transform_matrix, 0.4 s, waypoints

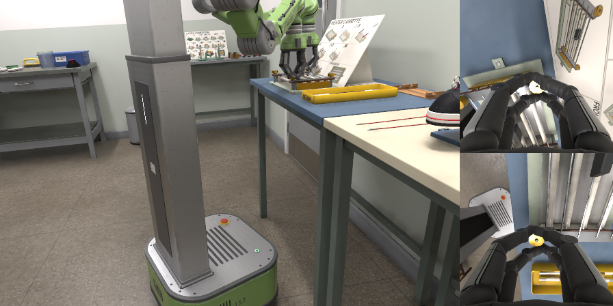R 402 -33 889, 0 0 -100, 95 -32 0, 0, tips 19 -9 148, 18 1 145, -18 11 148, -18 3 142. L 628 126 888, 1 0 -100, 81 -59 1, 0, tips 20 -1 143, 18 -10 148, -18 1 142, -18 10 148. Base. Camera -446 -997 1055, 46 81 -35, 86 -51 -6
right matrix: 0.323 0.946 0.000 0.402 0.946 -0.323 -0.001 -0.033 -0.001 0.000 -1.000 0.889; gripper: 0.000; thumb: 0.019 -0.009 0.148; index: 0.018 0.001 0.145; middle: -0.018 0.011 0.148; ring: -0.018 0.003 0.142
left matrix: 0.588 0.809 0.006 0.628 0.809 -0.588 -0.001 0.126 0.003 0.005 -1.000 0.888; gripper: 0.000; thumb: 0.020 -0.001 0.143; index: 0.018 -0.010 0.148; middle: -0.018 0.001 0.142; ring: -0.018 0.010 0.148
base: 0.000 0.000 0.000

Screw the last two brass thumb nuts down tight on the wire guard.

right matrix: 0.325 0.946 -0.001 0.402 0.946 -0.325 0.001 -0.033 0.001 -0.001 -1.000 0.888; gripper: 0.025; thumb: 0.019 -0.019 0.147; index: 0.018 0.023 0.147; middle: -0.018 0.017 0.146; ring: -0.018 -0.025 0.147
left matrix: 0.588 0.808 0.007 0.629 0.809 -0.588 -0.003 0.125 0.002 0.007 -1.000 0.888; gripper: 0.025; thumb: 0.018 0.024 0.147; index: 0.018 -0.018 0.147; middle: -0.018 -0.022 0.148; ring: -0.018 0.019 0.147
